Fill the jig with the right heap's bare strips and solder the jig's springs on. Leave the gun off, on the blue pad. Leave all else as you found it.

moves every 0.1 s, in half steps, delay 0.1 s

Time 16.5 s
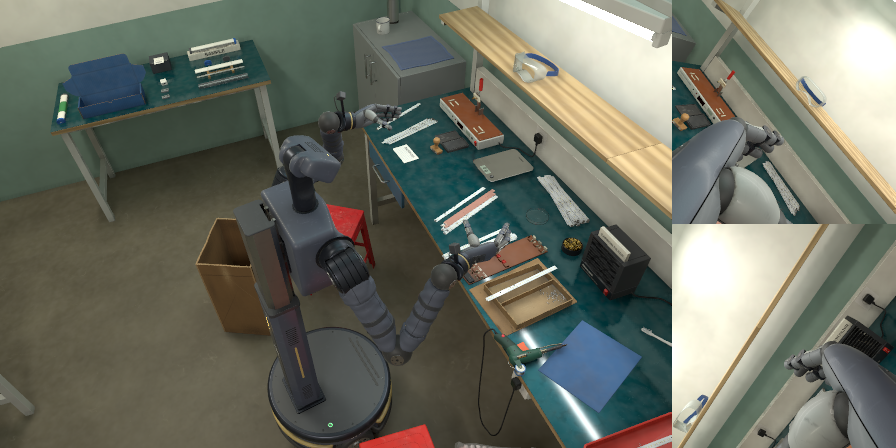C544 R585780532522492597598504478096t515488623i521606624m504606625r487607622l472604602e514855476 L525749636592518466466495406096t515512623i521394624m504394625r487393622l472396602e464810668

B557499482
B561499479
B561499479
B558499479
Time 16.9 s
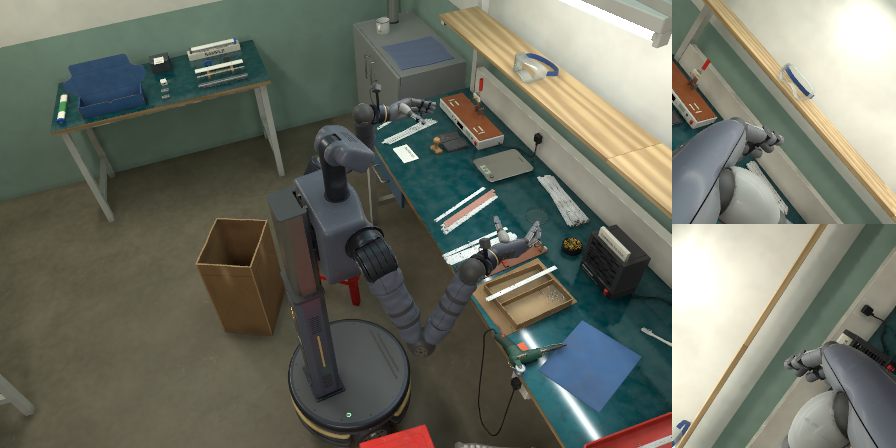C544 R608781535528492596596504473096t515488623i521606624m504606625r487607622l472604602e531855482 L554750642590518460461494408096t515512623i521394624m504394625r487393622l472396602e493810676

B551499481
B541499485
B530500490
B516500495
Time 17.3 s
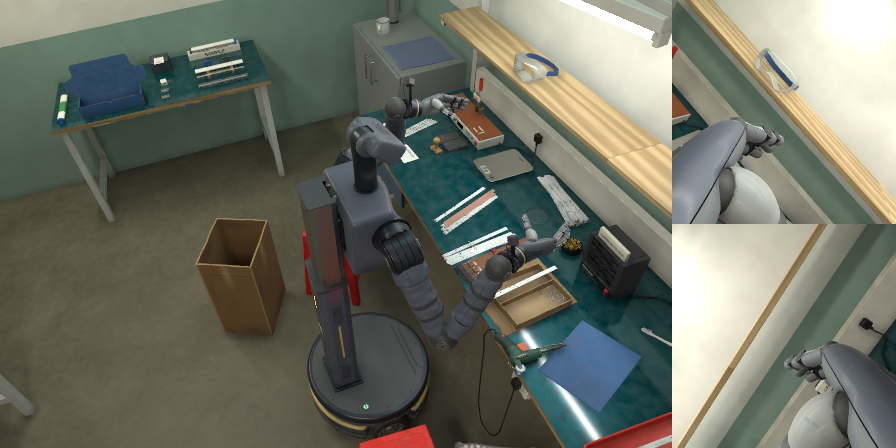C544 R628782534533492594594505467096t515488623i521606624m504606625r487607622l472604602e548855486 L580750644587518455455494411096t515512623i521394624m504394625r487393622l472396602e521810683

hold
hold
hold
hold
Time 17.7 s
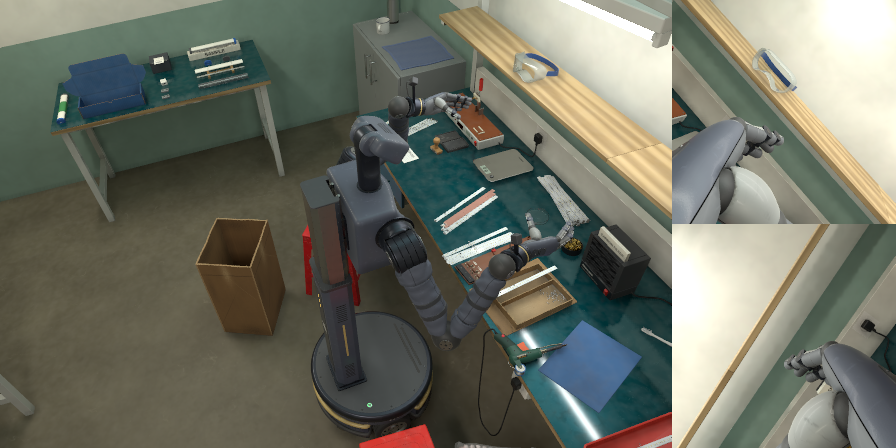C544 R629781535533492594594504467096t515488623i521606624m504606625r487607622l472604602e552855487 L581750645588518455455494411096t515512623i521394624m504394625r487393622l472396602e526810684

hold
hold
hold
hold
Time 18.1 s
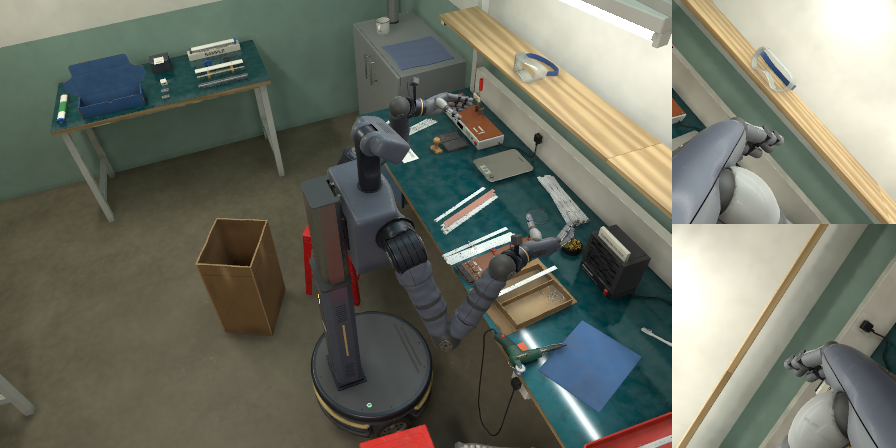C544 R629781534533492594594505467096t515488623i521606624m504606625r487607622l472604602e551855487 L582750645587518455455494411096t515512623i521394624m504394625r487393622l472396602e526810684

hold
hold
Rt505503501i500503499
Rt534524502i501513494m500508499r500503499
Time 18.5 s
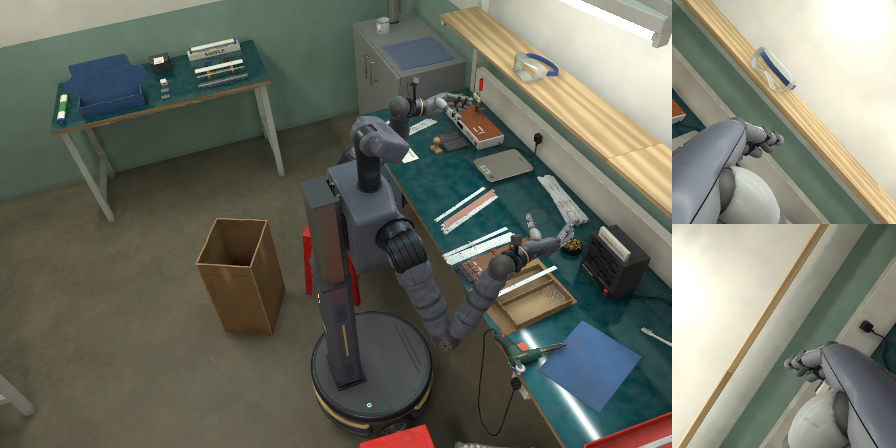C544 R629781534533492594594505467096t515488623i521606624m504606625r487607622l472604602e551855487 L582750645587518455455494411096t515512623i521394624m504394625r487393622l472396602e526810684

Rt557554489i503522488m500522495r499512496l498504497
Rt551579468i505531477m500535486r497524488l494507495
Rt513586454i504525480m500531484r496527484l491513489
Rt485564462m501519487l491515486
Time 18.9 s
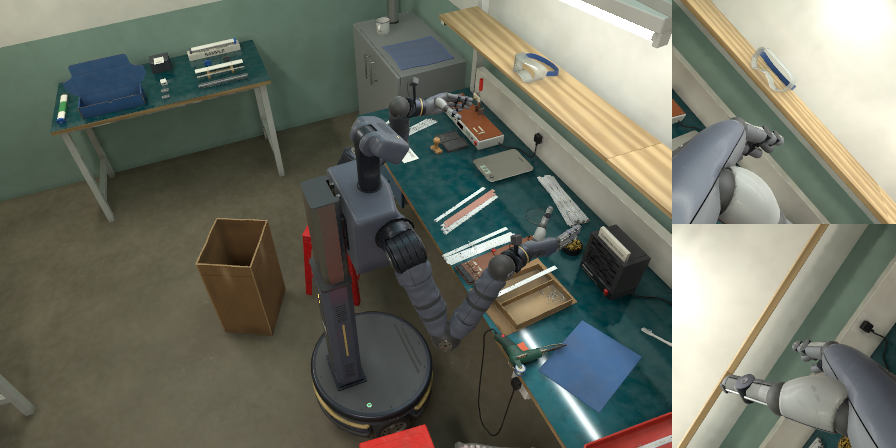C544 R629781534533492594594505467065t578554605i525633608m504636616r485626614l468607600e551855487 L582750645587518455455494411096t515512623i521394624m504394625r487393622l472396602e526810684

Rt479535477i501506494m501510491r498510492l494511489
Rt490511492i499498502m500504496r499504496l497505494
Rt497495505i494477518m499481512r500493505l498502498
Rt495479513i491444528m499433518r502455518l501481511
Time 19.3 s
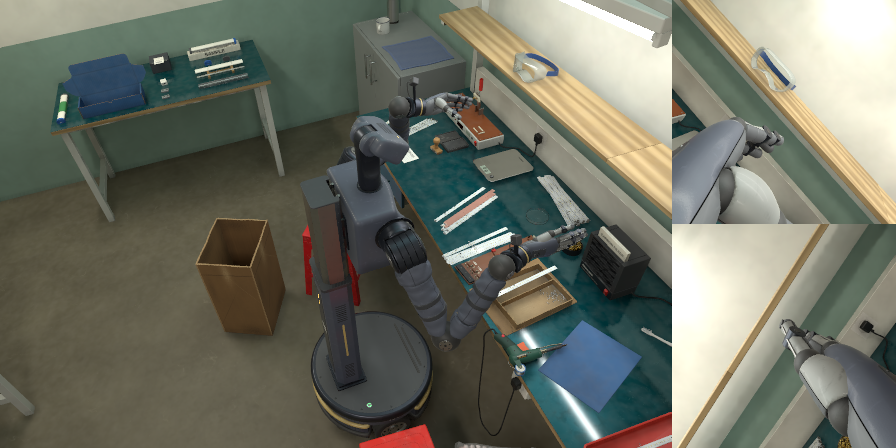C544 R629781534533492594594505467027t559602574i525639603m504650606r483640603l462618591e551855487 L582750645587518455455494411096t515512623i521394624m504394625r487393622l472396602e526810684

Rt484465513i493422520m501403486r505414499l509441508
Rt471457503i498432505m502422458r506416461l515425480
Rt470462494i500462497m502464458r505451451l512448457
Rt481477494i501486497m501492480l509482465
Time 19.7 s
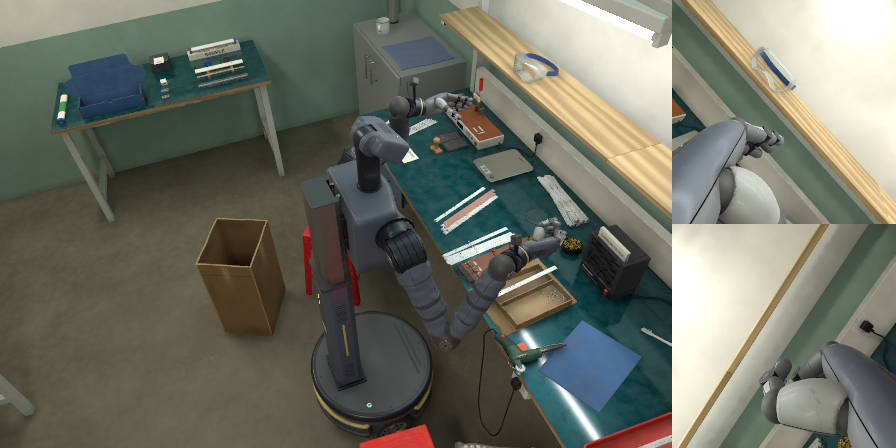C544 R629781534533492594594505467000t537562587i517556627m505547589r489544589l472545587e551855487 L582750645587518455455494411096t515512623i521394624m504394625r487393622l472396602e526810684

Rt492491497i500496499m501498493
Rt496498497m500500495r500500494l501500495
R516512491489506502500t497498498m500500496
R544532475468518505500t498498499r500501496
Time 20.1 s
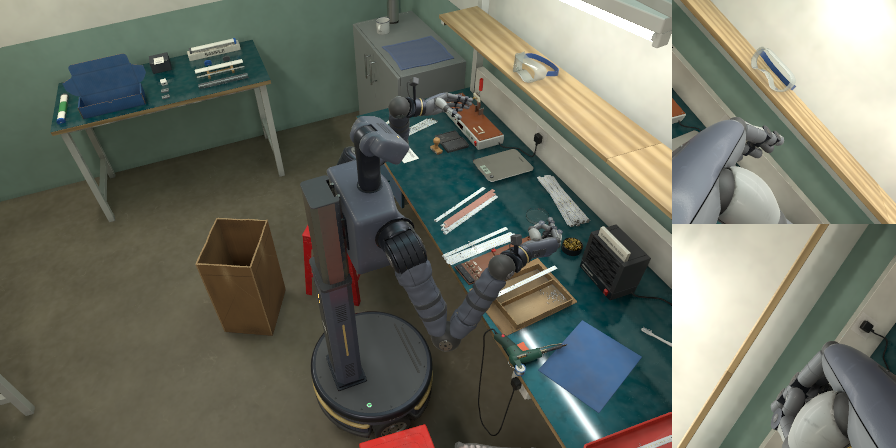C544 R629781534534493594594504466000t523545582i517549625m506544576r490540569l478539561e551855487 L582750645587518455455494411096t515512623i521394624m504394625r487393622l472396602e526810684

R559546464453526508500t499499498l500500499
R552550460451530510500
R532548464449532509500
R513542468449530509500
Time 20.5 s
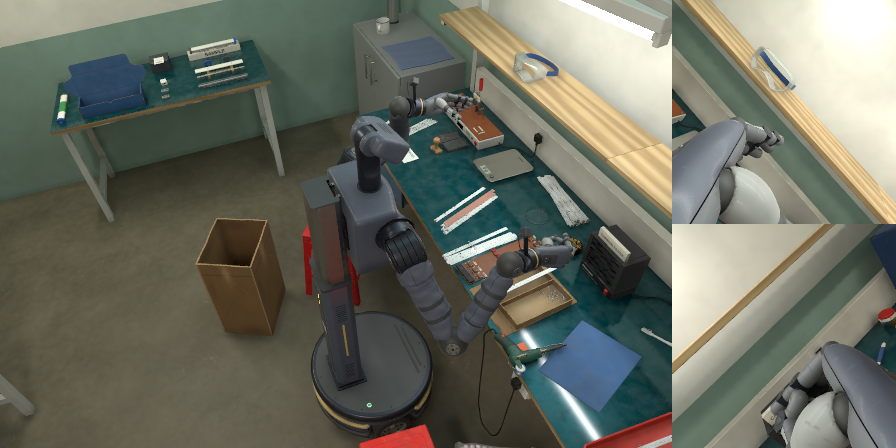C544 R641793526551525583586495449000t521544580i517548625m506543574r490541566l478539560e555850480 L582750644587518455455494411096t515512623i521394624m504394625r487393622l472396602e526810684

R500534473449530509500
R491528477448530511500
R483524482448530511500
R477524485449530509500
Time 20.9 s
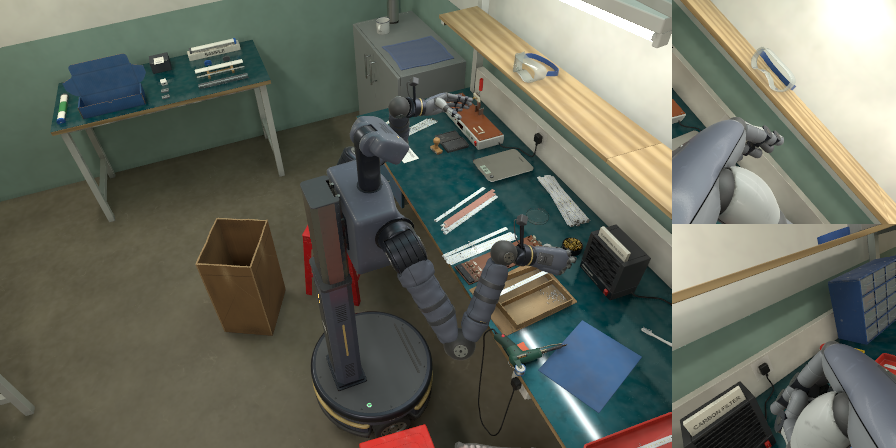C544 R641801519563556553574478436000t521544580i517548625m506543574r490541566l478539560e559845473 L582750644587518455455494411096t515512623i521394624m504394625r487393622l472396602e526810684

R470524485449530509500
R465524484449530509500
R460524485451530510500e531470490
R458524487453528510500e521496517
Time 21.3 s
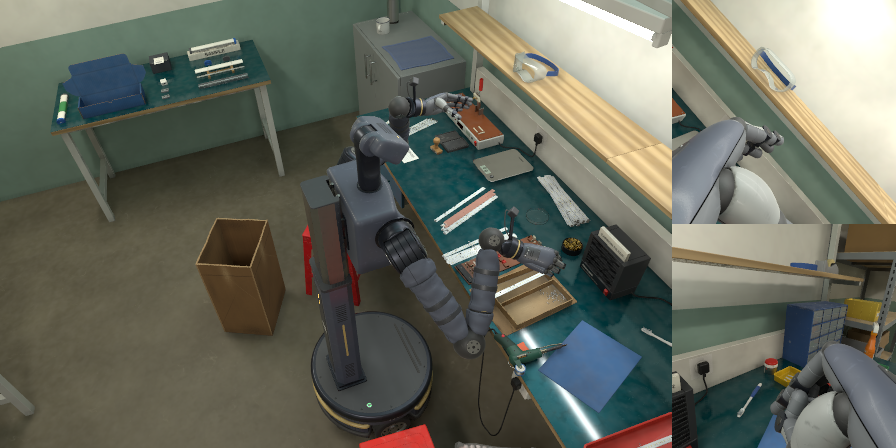C544 R634807514567573513560457433000t521544580i517548625m506543574r490541566l478539560e565839470 L582750645587518455455494411096t515512623i521394624m504394625r487393622l472396602e526810684

R456524486453528510500e492554574
R450526487451528510500e466582599
R444530486448530511500e454570580
R444530484448530511500e451548547
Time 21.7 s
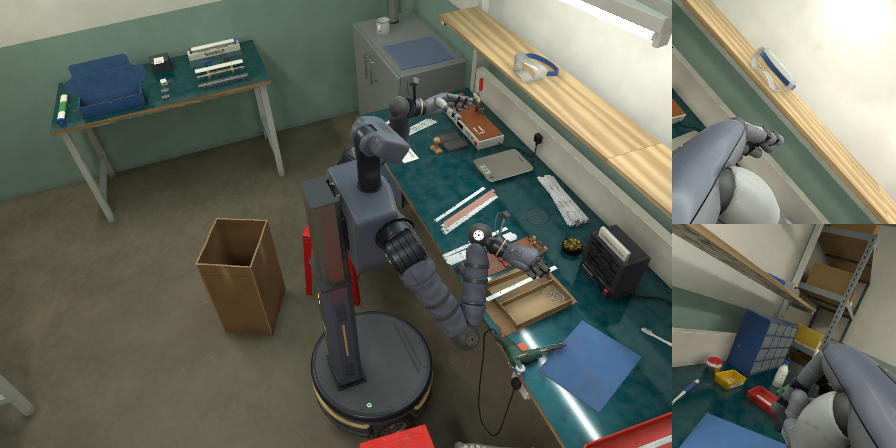C544 R624812510560575472550437441000t521544580i517548625m506543574r490541566l478539560e564846481 L582750645587518455455494411096t515512623i521394624m504394625r487393622l472396602e526810684

R454526486457526509500e455532527
R475516492474516505500e472518514
R495506497
hold
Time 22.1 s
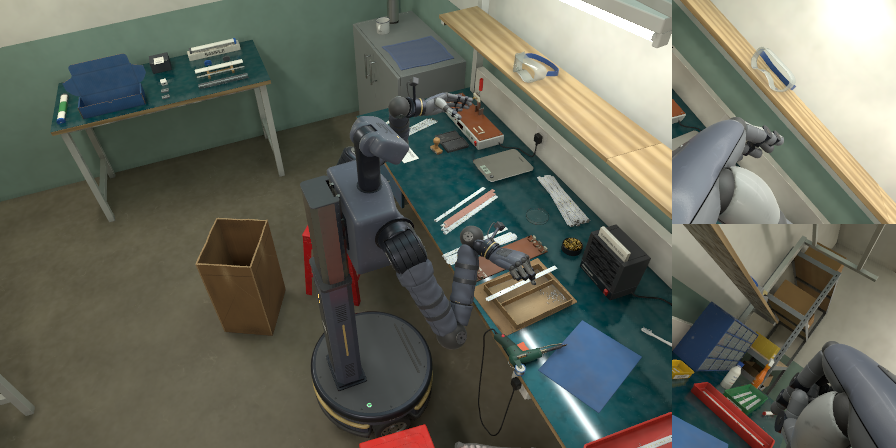C544 R615816506551567445545425451000t521544580i517548625m506543574r490541566l478539560e555854488 L582750644587518455455494411096t515512623i521394624m504394625r487393622l472396602e526810684

hold
hold
R498542483502496502500e437522490 L507522534508492510500e445490535
R495582466503490503500e371536480 L515544571518484520500e396480561
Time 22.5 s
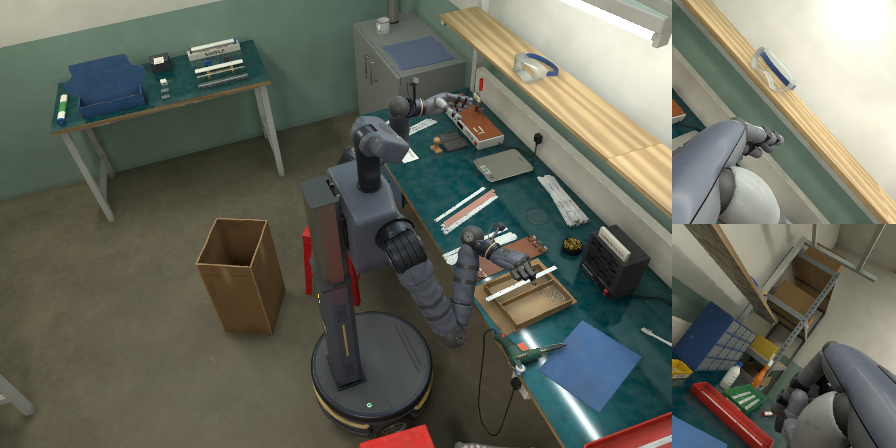C544 R616817506551567446545426451000t521544580i517548625m506543574r490541566l478539560e555854488 L582751645587519455455495411096t515512623i521394624m504394625r487393622l472396602e526810684

R480596461503488503500e344530474 L516552587521480525500e401484550
R467594462503486503500e355502454 L516552585519480525500e430492528
R459594464505484505500e370476430 L521554582521480525500
R448590468507482508500e383454419 L523554581521482525500
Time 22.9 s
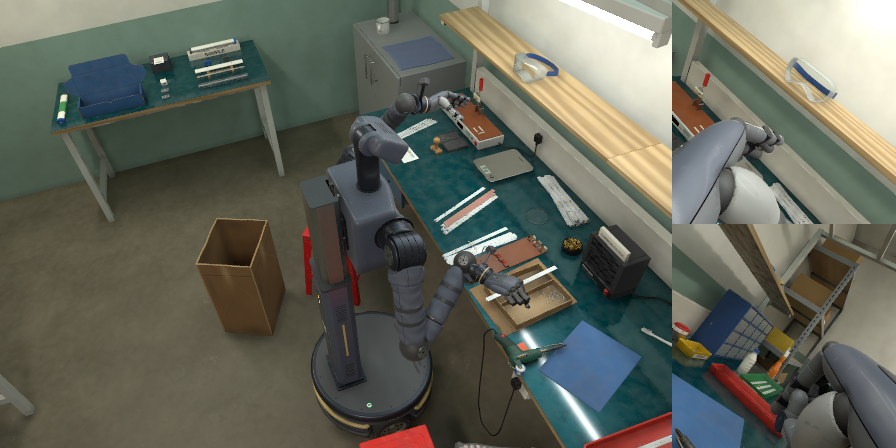C544 R611838498553570452552429454000t521544580i517548625m506543574r490541566l478539560e526859481 L586763664587541473469501405096t515512623i521394624m504394625r487393622l472396602e507807693

R436582474507482508500e389440420 L519554582521480525500
R433570479505484505500e402434431 L514556583521480525500
R456542488503490503500 L509558582521480525500
L505562579523478526500
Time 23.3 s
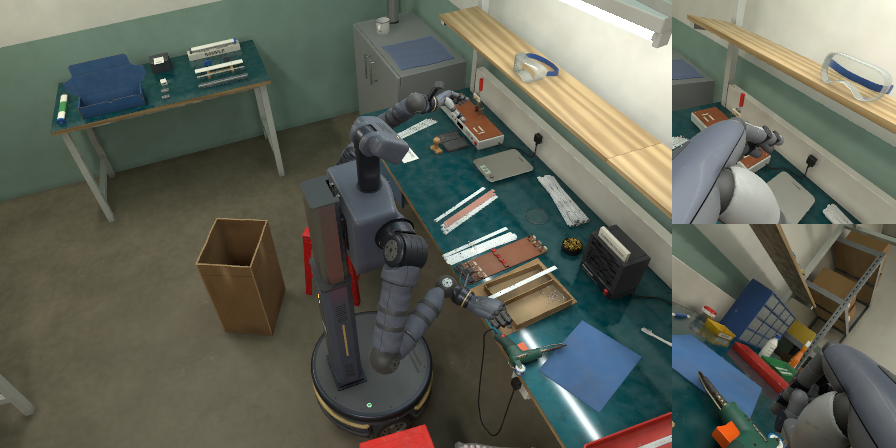C544 R598855493555574462561433458000t521544580i517548625m506543574r490541566l478539560e502847464 L589776683580560492482512402096t515512623i521394624m504394625r487393622l472396602e499806696

R500502500 L500564576523478526500
L490568572523478528500
R500500500 L479568567526476530500
L472570561528474533500
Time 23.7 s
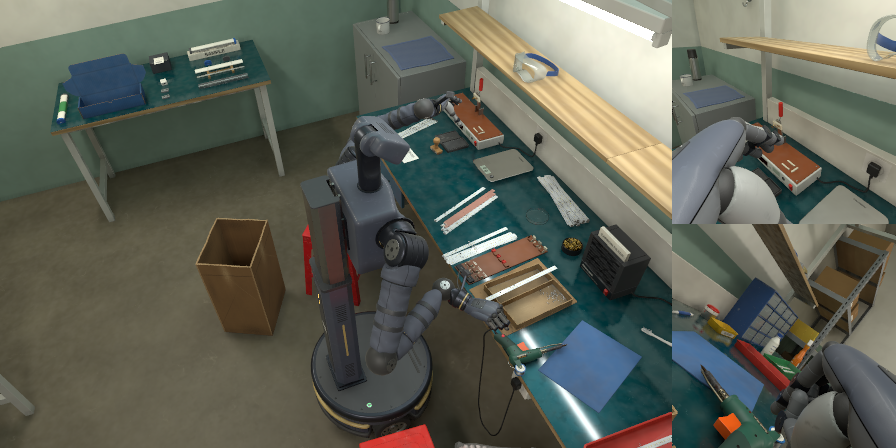C544 R598855493556574463561433458000t521544580i517548625m506543574r490541566l478539560e500844462 L587791700565574516493527404096t515512623i521394624m504394625r487393622l472396602e492805697

L465572556528474533500
L460576551527474535500
L451574547530474533500
L446574541528474533500
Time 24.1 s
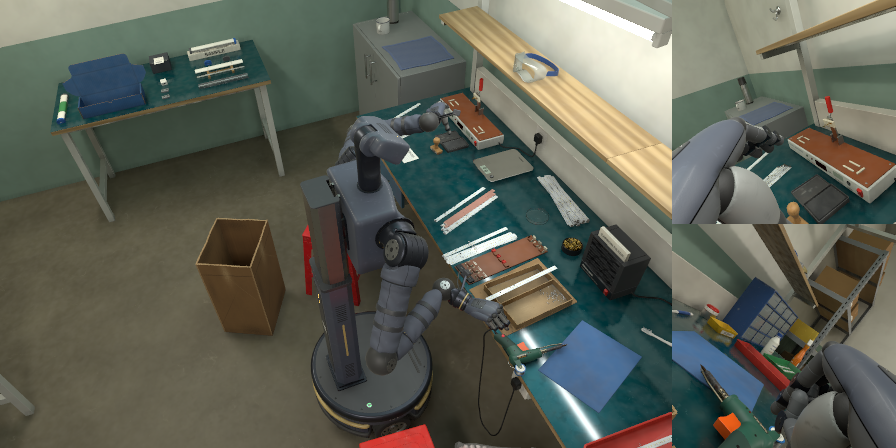C544 R598855493555574463561433458000t521544580i517548625m506543574r490541566l478539560e500845463 L578807713539581543502546411096t515512623i521394624m504394625r487393622l472396602e488806697

L443574537526474532500
L439574534526474530500
L439574534526476530500
L442568532524478530500
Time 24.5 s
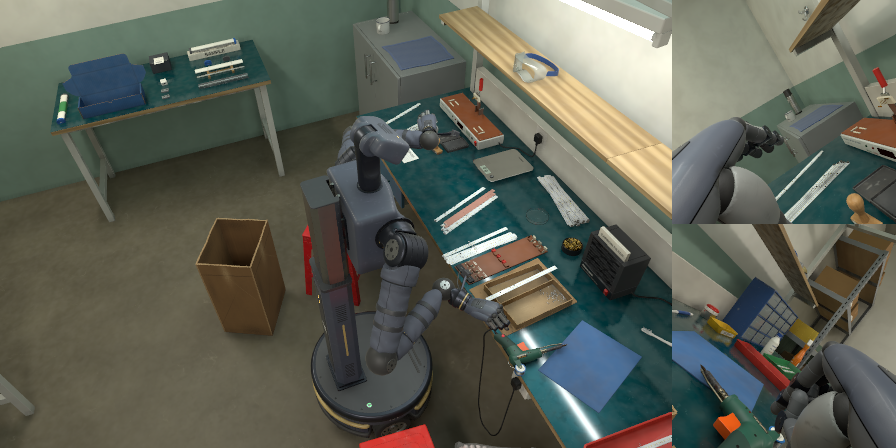C544 R598855493555574463561433458000t521544580i517548625m506543574r490541566l478539560e500845463 L564823722510576564505564423096t515512623i521394624m504394625r487393622l472396602e484808696

L463542520514486520500
hold
L500502500
hold
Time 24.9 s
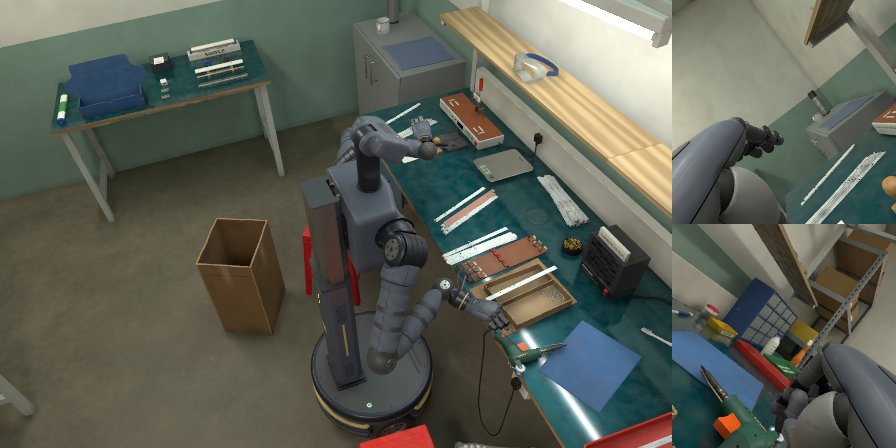C544 R598855493555574463561433458000t521544580i517548625m506543574r490541566l478539560e500845463 L557830726496571571503571430096t515512623i521394624m504394625r487393622l472396602e482810696

hold
hold
R501516506
R502530511
R501536513
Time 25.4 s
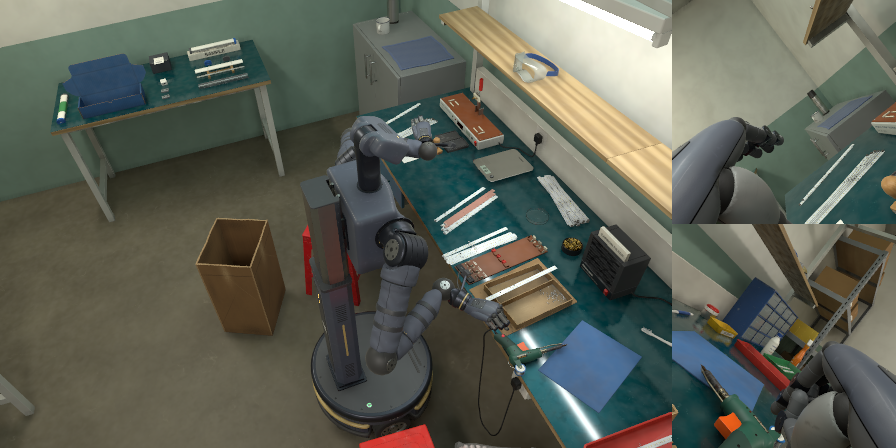C544 R598857493555574463561433458000t521544580i517548625m506543574r490541566l478539560e500845463 L557830726496571571503571429096t515512623i521394624m504394625r487393622l472396602e482810696

R499536512
R499536512
R501532513e504506509
R501520506
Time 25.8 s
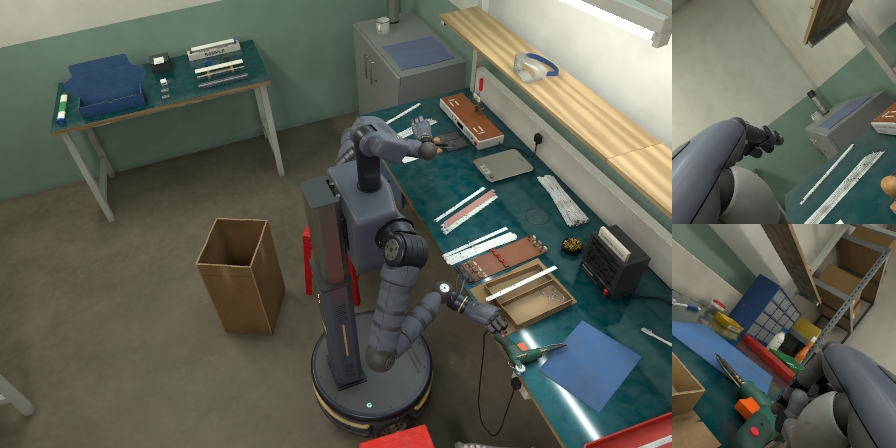C544 R598864496555574463561433458000t521544580i517548625m506543574r490541566l478539560e499847466 L557830726497571570503571429096t515512623i521394624m504394625r487393622l472396602e482810696

hold
hold
hold
R500500502
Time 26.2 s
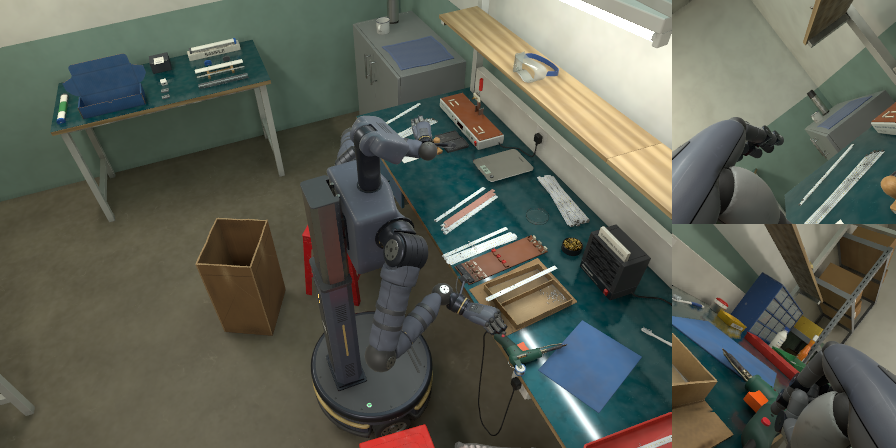C544 R598867497555574463561433458000t521544580i517548625m506543574r490541566l478539560e499847467 L557830726497571571503571429096t515512623i521394624m504394625r487393622l472396602e482810696

R500504502
R500506500
R500506500
R500506500
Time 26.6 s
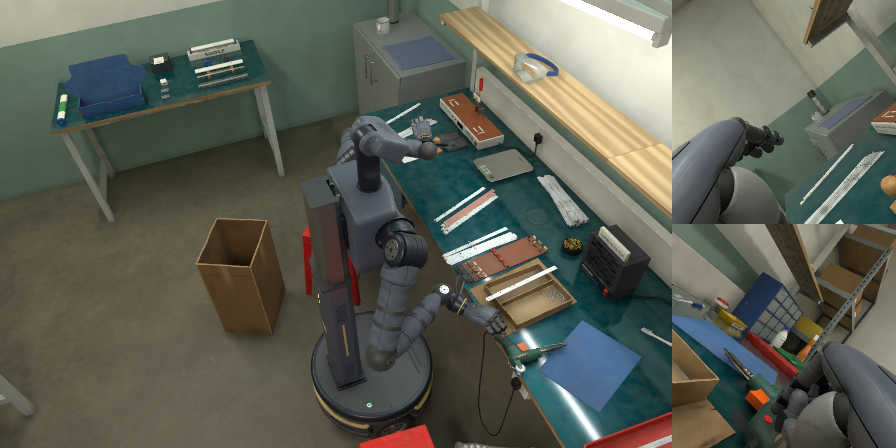C544 R598868497555574463561433458000t521544580i517548625m506543574r490541566l478539560e499847467 L557830726497571570503571429096t515512623i521394624m504394625r487393622l472396602e482810696

R500506502
R500506500
R500506500
R500506500
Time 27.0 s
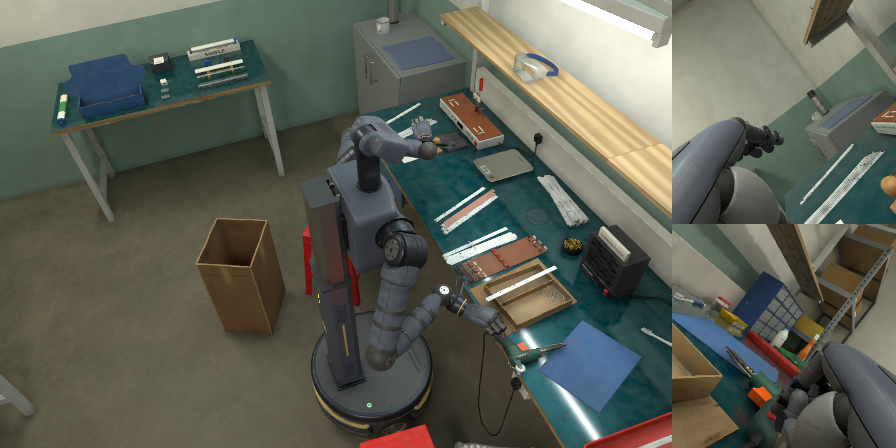C544 R598869497555574463561433458000t521544580i517548625m506543574r490541566l478539560e499848467 L557830726497571570503571429096t515512623i521394624m504394625r487393622l472396602e482810696

R500506500
R500506500
R500506500
R500508500
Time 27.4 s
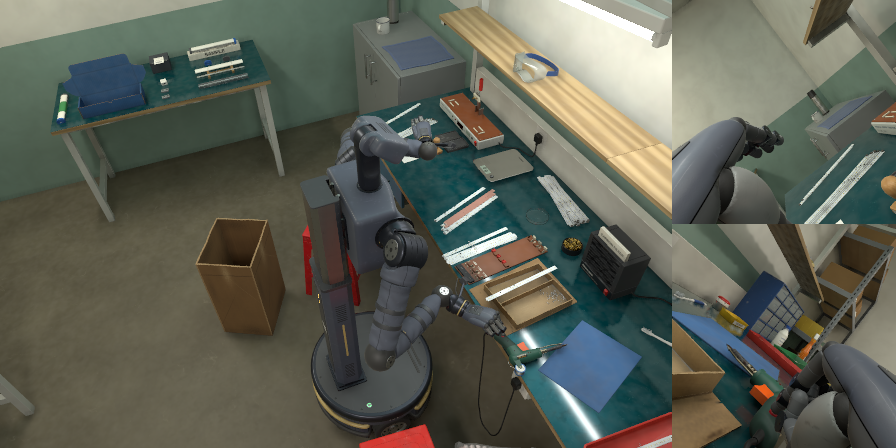C544 R598870497555574463561433458000t521544580i517549625m506543574r490541566l478539560e499848468 L557830726497571570504571429096t515512623i521394624m504394625r487393622l472396602e482810696

R500508500i500499500
R500508498i500498499
R500510498
R500512498
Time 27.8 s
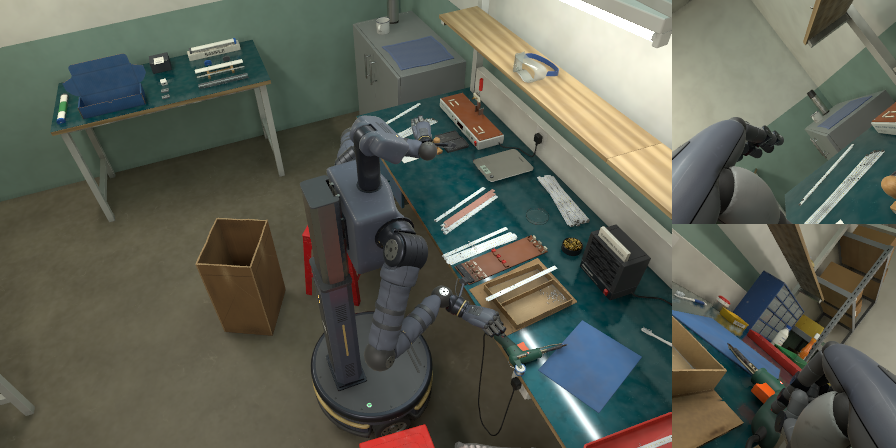C544 R598871497556574463561433458000t521544580i517550625m506543574r490541566l478539560e499848468 L557830726497571570504571429096t515512623i521394624m504394625r487393622l472396602e482810696

R500500500500500500500i501495498
R500500498500500502500
hold
Ri501496499
